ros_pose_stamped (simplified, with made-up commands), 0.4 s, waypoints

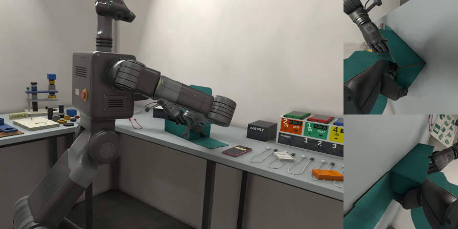R 534 -36 28, 85 -8 -52, -2 98 -19, 0, tips 16 40 123, 20 53 126, 4 51 124, -12 48 120, -27 48 109. L 521 168 34, 63 12 -77, -1 99 14, 37, tips 15 -22 124, 21 -75 126, 4 -72 125, -13 -72 122, -28 -75 109. Base. Camera -407 -1064 395, 57 80 -19, 82 -57 5
right_pose: {position: {x: 0.5343, y: -0.0359, z: 0.0275}, orientation: {x: -0.055, y: 0.871, z: -0.076, w: 0.482}}
right_gripper: {position: 0.0000}
right_thumb: {thumb_x: 0.0159, thumb_y: 0.0404, thumb_z: 0.1234}
right_index: {index_x: 0.0196, index_y: 0.0532, index_z: 0.1260}
right_middle: {middle_x: 0.0038, middle_y: 0.0509, middle_z: 0.1241}
right_ring: {ring_x: -0.0122, ring_y: 0.0481, ring_z: 0.1203}
right_little: {little_x: -0.0271, little_y: 0.0476, little_z: 0.1090}
left_pose: {position: {x: 0.5214, y: 0.1679, z: 0.0341}, orientation: {x: 0.019, y: 0.940, z: 0.070, w: 0.334}}
left_gripper: {position: 0.0372}
left_thumb: {thumb_x: 0.0151, thumb_y: -0.0216, thumb_z: 0.1245}
left_index: {index_x: 0.0212, index_y: -0.0752, index_z: 0.1257}
left_middle: {middle_x: 0.0042, middle_y: -0.0723, middle_z: 0.1254}
left_ring: {ring_x: -0.0126, ring_y: -0.0724, ring_z: 0.1220}
left_little: {little_x: -0.0278, little_y: -0.0746, little_z: 0.1090}
base: {forward: 0.0000, left: 0.0000, turn_left: 0.000}

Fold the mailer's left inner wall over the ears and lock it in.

right_pose: {position: {x: 0.5351, y: -0.0392, z: 0.0171}, orientation: {x: -0.056, y: 0.859, z: -0.078, w: 0.502}}
right_gripper: {position: 0.0005}
right_thumb: {thumb_x: 0.0200, thumb_y: 0.0716, thumb_z: 0.1067}
right_index: {index_x: 0.0195, index_y: 0.0324, index_z: 0.1160}
right_middle: {middle_x: 0.0045, middle_y: 0.0449, middle_z: 0.1209}
right_ring: {ring_x: -0.0117, ring_y: 0.0474, ring_z: 0.1200}
right_little: {little_x: -0.0271, little_y: 0.0475, little_z: 0.1090}
left_pose: {position: {x: 0.5234, y: 0.1725, z: 0.0270}, orientation: {x: 0.023, y: 0.936, z: 0.086, w: 0.340}}
left_gripper: {position: 0.0349}
left_thumb: {thumb_x: 0.0153, thumb_y: -0.0217, thumb_z: 0.1245}
left_index: {index_x: 0.0212, index_y: -0.0714, index_z: 0.1257}
left_middle: {middle_x: 0.0042, middle_y: -0.0721, middle_z: 0.1252}
left_little: {little_x: -0.0276, little_y: -0.0751, little_z: 0.1089}
base: {forward: -0.0002, left: 0.0001, turn_left: 0.000}
